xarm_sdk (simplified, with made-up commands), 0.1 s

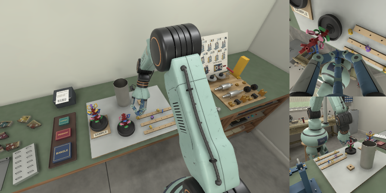R 427 -72 123, -31 38 -87, -48 -85 -20, 0, tips 0 -7 146, 6 4 146, -6 4 146. Base. Camera 37 164 736, 56 -40 -73, -58 -82 0
arm.set_servo_cartesian([426.7, -71.9, 123.0, -166.8, 26.7, -23.5])
arm.set_gripper_position(0)
arm.move_thumb(0.0, -7.3, 146.1)
arm.move_index(6.0, 3.9, 146.0)
arm.move_middle(-5.5, 4.0, 146.4)
base.move(0.0, 0.0, 0.0)

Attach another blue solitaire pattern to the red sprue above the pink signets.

arm.set_servo_cartesian([439.5, -65.7, 128.1, -160.9, 24.9, -7.0])
arm.move_thumb(0.0, 0.9, 142.0)
arm.move_index(-4.3, -2.0, 139.4)
arm.move_middle(5.8, -2.9, 139.2)
